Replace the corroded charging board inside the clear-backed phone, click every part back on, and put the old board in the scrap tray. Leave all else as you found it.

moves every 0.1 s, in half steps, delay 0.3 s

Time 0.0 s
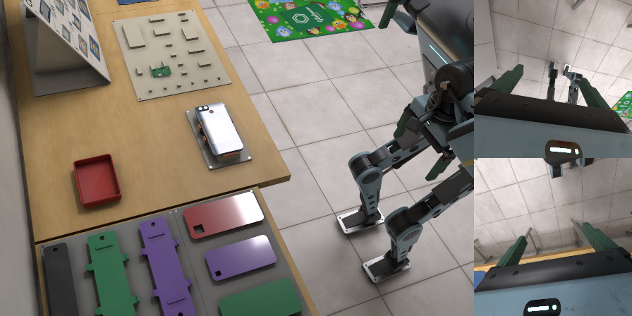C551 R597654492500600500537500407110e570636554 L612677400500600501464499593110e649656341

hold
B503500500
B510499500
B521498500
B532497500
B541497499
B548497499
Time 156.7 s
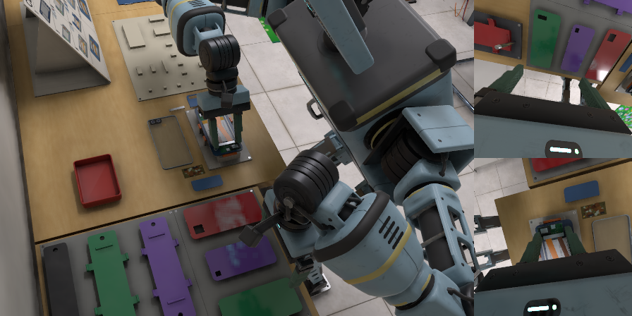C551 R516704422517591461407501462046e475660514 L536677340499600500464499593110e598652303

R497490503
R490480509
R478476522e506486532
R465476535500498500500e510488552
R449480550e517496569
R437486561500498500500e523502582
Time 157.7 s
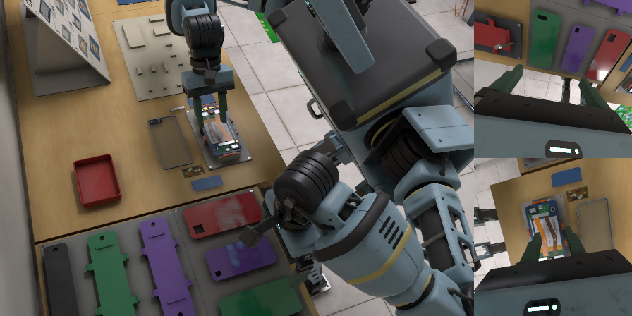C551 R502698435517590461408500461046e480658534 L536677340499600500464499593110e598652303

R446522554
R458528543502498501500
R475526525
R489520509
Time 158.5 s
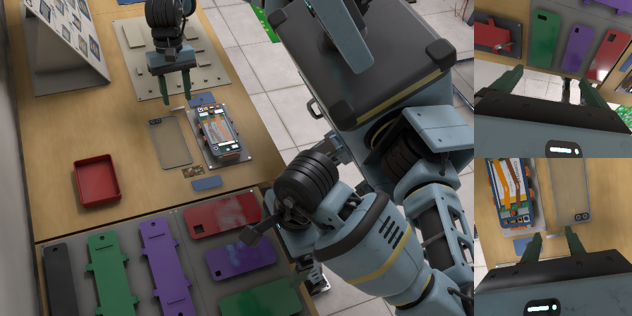C551 R483705454517591461409500459046e488664550 L536677340499600500464499593110e598652303

hold
R500500500
hold
hold
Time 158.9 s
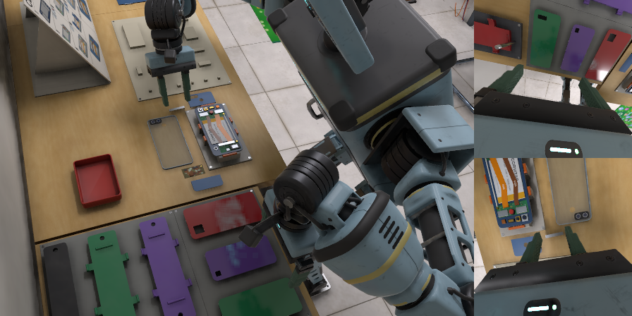C551 R483706453517591461409500459046e488664550 L536677340499600500464499593110e598652303

hold
R502512501e501498503
R501524503e502502501
R499524502e502506501
R500518500
R500512500
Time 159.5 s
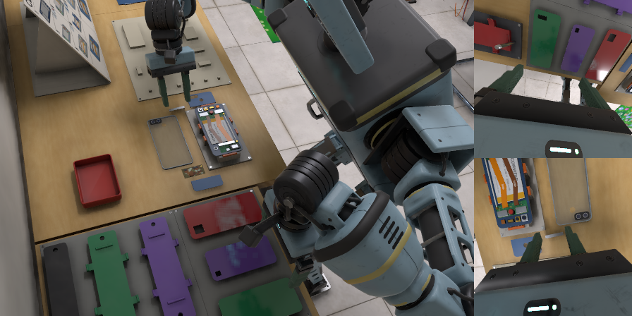C551 R483707454517591462409500459046e489664550 L536677340499600500464499593110e598652303

R500506500
hold
R500502500
R500502500500500500489
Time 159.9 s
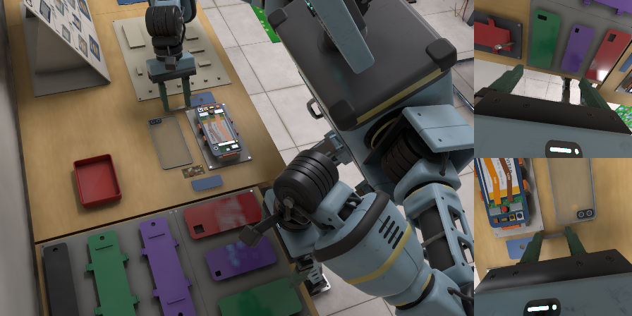C551 R483711454517591461409500459046e489665551 L536677340499600500464499593110e598652303

hold
hold
hold
hold
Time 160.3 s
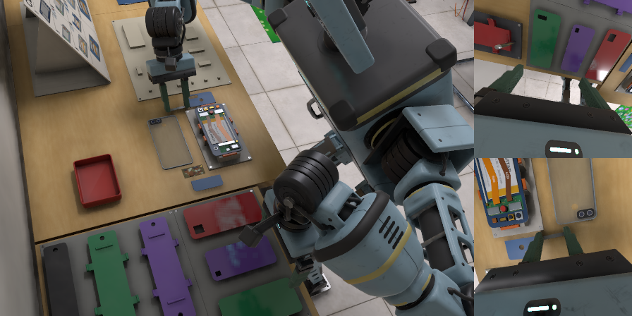C551 R483711454517591461409500459040e489665551 L536677340499600500464499593110e598652303

hold
R503488499
R505476497
R518462491
R533452484500502500500
R558454471500504500500
R578464463
